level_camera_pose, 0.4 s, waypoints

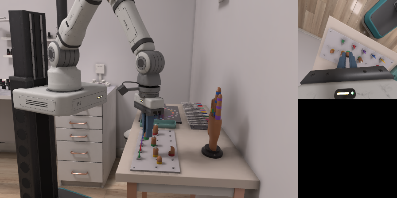R 4 284 763, -1 100 0, -49 0 87, 10. Base. Camera 361, 1 22 98, 100 -3 0
R501571441499600500451500587010 B500500500

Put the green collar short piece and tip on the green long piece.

R503570455500600500524500597000
